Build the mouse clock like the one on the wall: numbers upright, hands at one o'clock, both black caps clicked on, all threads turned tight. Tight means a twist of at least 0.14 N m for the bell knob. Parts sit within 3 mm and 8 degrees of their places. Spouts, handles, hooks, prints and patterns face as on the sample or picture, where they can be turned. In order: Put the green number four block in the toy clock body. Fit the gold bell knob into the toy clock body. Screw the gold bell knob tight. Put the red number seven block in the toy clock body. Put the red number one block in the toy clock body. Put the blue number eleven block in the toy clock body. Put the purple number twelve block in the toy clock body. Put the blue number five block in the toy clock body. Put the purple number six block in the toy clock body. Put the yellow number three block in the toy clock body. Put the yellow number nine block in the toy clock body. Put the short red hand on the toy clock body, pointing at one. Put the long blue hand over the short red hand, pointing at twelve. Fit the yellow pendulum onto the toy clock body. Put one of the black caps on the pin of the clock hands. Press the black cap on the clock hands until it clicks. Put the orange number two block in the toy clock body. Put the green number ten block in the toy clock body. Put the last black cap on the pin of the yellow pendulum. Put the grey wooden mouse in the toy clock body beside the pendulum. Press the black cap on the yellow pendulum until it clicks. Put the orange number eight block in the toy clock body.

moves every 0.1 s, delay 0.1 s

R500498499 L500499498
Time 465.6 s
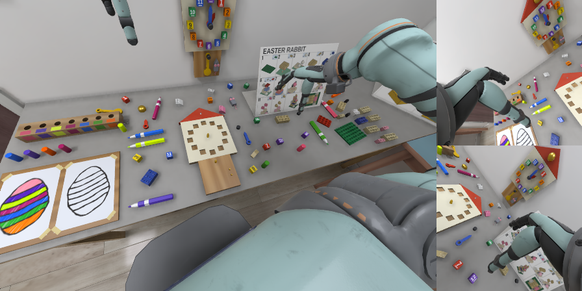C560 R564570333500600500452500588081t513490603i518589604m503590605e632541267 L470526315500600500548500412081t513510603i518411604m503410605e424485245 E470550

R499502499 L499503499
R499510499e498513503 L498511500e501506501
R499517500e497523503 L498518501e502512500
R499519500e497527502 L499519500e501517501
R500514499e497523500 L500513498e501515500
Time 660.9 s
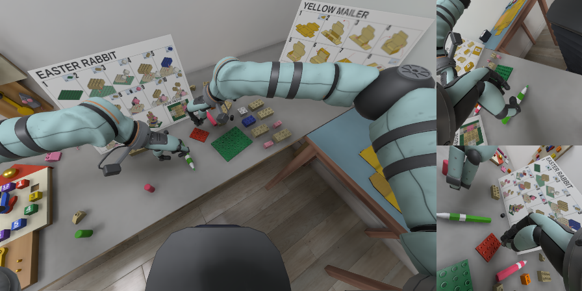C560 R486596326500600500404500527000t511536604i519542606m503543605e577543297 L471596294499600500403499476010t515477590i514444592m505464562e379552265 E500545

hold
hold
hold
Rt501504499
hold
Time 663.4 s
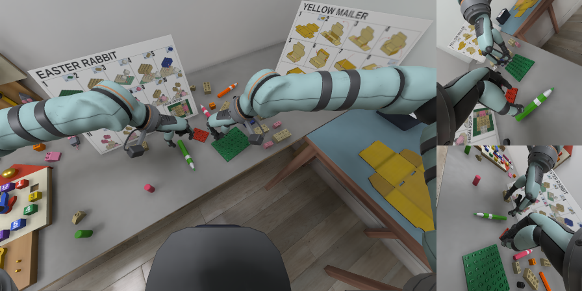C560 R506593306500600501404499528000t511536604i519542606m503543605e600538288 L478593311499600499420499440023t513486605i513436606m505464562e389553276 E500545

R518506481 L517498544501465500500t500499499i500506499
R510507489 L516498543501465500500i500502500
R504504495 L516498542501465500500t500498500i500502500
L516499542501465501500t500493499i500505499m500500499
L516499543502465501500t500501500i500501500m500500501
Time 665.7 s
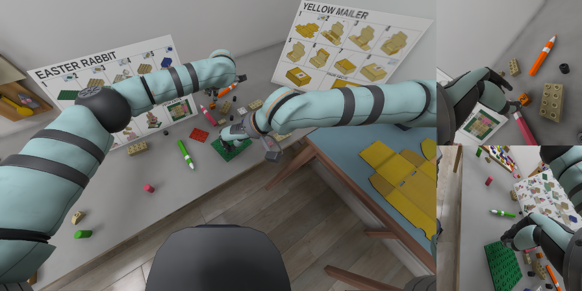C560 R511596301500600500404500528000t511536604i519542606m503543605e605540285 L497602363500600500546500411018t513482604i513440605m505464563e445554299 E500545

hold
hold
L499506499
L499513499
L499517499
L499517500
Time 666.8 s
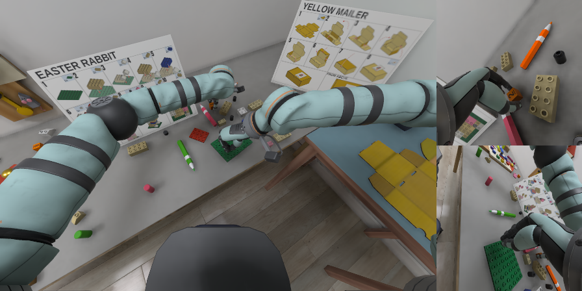C560 R511596301500600500404500527000t511536604i519542606m503543605e605540285 L497613363500600500546500411014t513480604i513443605m505464563e447560298 E500545

Li500505500
Lt500497500i500505500
Lt500501500i500501499
Lt500496499i500504498m500500499
Lt500491498i501508497m500500497
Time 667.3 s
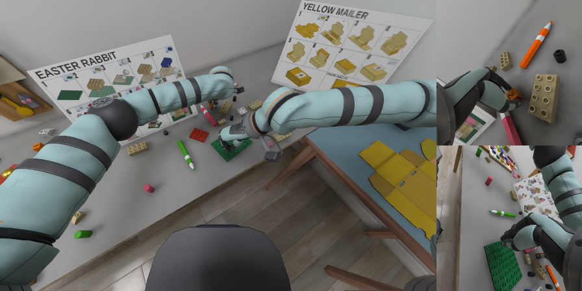C560 R511596301500600500404500527000t511536604i519542606m503543605e605540285 L497613364500600500546500411011t513478604i513447605m505464563e447560298 E500545

L499497499
L499489498t501491498m500500497
L499479498i501508498m500500497
L498468496
L495461492m500500497
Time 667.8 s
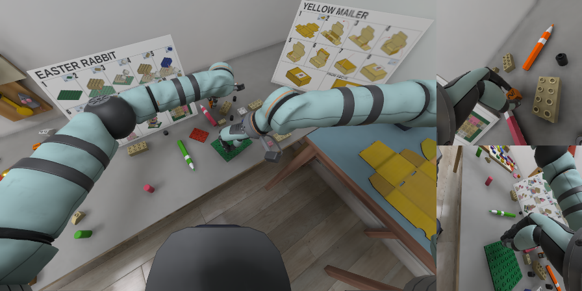C560 R511596301500600500404500527000t511536604i519542606m503543605e605540285 L497608363500600500546500411009t513477604i513447605m505463558e445556299 E500545

L487463481e477482502
L478471470e465484500
L472481463m500500498
L471489460
L470495458
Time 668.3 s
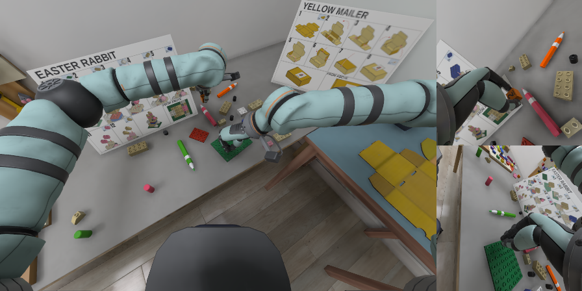C560 R511596301500600500404500527000t511536604i519542606m503543605e605539285 L487593350500600501546501411009t513477604i513448605m505463555e426548298 E500545

L470499458m500499498
L471501459
R500499499 L472501461
L476503466
L481505473
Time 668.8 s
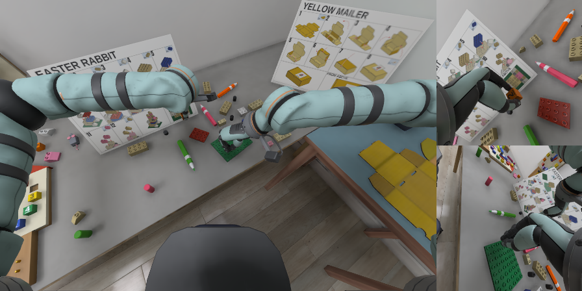C560 R511596301500600500404500527000t511536604i519542606m503543605e605540285 L471593329500600501546501411009t513477604i513448605m505462553e407544291 E500545

L488506482
L493507490
L497504495
hold
hold
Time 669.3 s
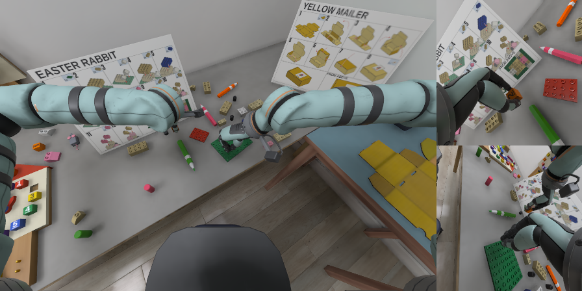C560 R511596301500600500404500528000t511536604i519542606m503543605e605540285 L466596322500600500546500411009t513477604i513448605m505462553e404544289 E500545

hold
Rt501503498
hold
L501499500
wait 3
B500504504
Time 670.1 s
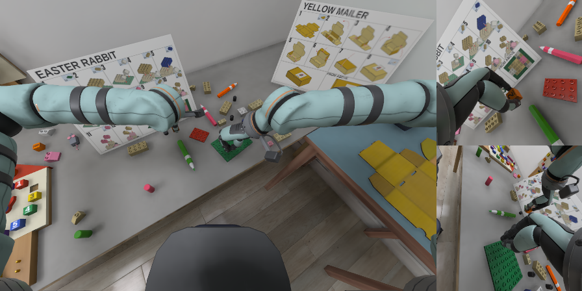C560 R511596301500600500404500527000t511536603i518542606m503542605e605540285 L466596323500600500546500411009t513477604i513448605m505462553e404544289 E500545

B499515518
Rt501504499 B497529535
B496540550
L493499498 B495547558
L498498498501500499500 B494549560
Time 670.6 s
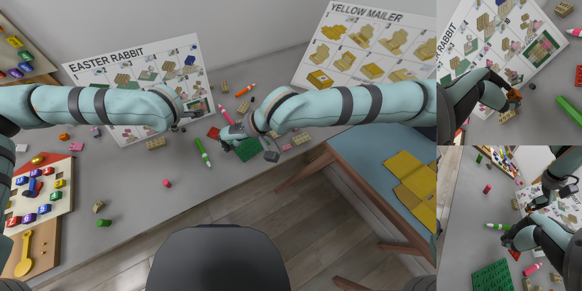C560 R510596301500600500404500527000t511536604i518542606m503542605e598539287 L465596322500600500546500411009t513477604i513448605m505462553e397544286 E500545

B495544553
L504497498 B497534541
B498520525
hold
hold
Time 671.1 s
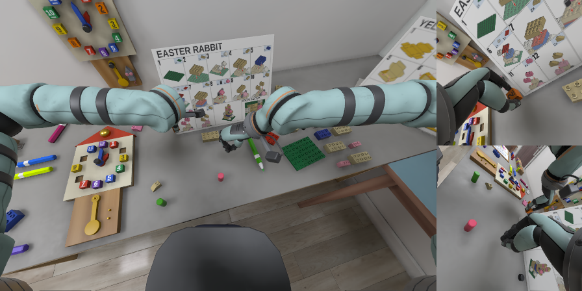C560 R512596301501600500404501527000t511536604i518542606m503542605e608540285 L468596323501600500546500411009t513477604i513448605m505462553e407544290 E500545

hold
hold
hold
hold
hold
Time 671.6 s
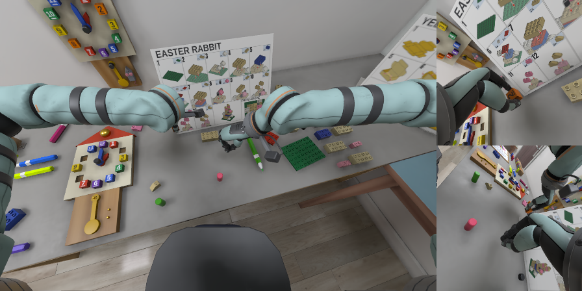C560 R511596301500600500404500527000t511536604i518542606m503542605e605540285 L467596323500600500546500411009t513477604i513448605m505462553e404544289 E500545

hold
L498495498500507500500
L493492497499515498500
L486492495499522497500
L480493494499529496500
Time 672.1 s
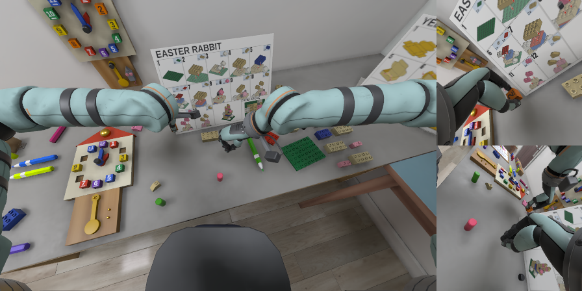C560 R511596301500600500404500527000t511536604i518542606m503542605e605540285 L464594322502600499532498405009t513477604i513448605m505462553e395547283 E500545

L477494493499533496500
L476495493500535496500
L475497492500536495500
L474498492500536494500
L471498491501536494500
